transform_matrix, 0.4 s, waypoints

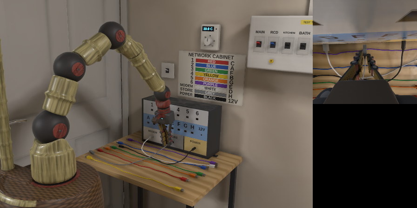R 671 -130 62, 20 -2 -98, -8 -100 0, 13. Camera -710 -880 678, 83 49 -25, 51 -86 1
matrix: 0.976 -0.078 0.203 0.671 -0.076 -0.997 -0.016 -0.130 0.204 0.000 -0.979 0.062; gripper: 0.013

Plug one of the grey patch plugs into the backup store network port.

matrix: 0.983 -0.061 0.174 0.675 -0.060 -0.998 -0.011 -0.131 0.174 0.001 -0.985 0.063; gripper: 0.000
